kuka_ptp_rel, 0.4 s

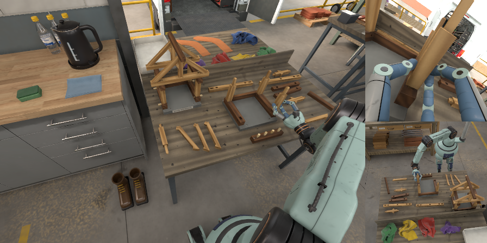R joints 61 74 79 117 87 -67, 472 -472 882, 100 7 4, 7 -100 1, 18, tips 0 -26 146, 6 10 142, -6 10 141. Torso joints 283. Base. Head -17 53. Camera 43 188 1526, 58 -18 -80, -30 -96 0

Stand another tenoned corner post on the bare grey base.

PTP_REL {A1 -0.09, A2 1.02, A3 -0.92, A4 0.08, A5 0.00, A6 -0.10}
GRIP(2.5)
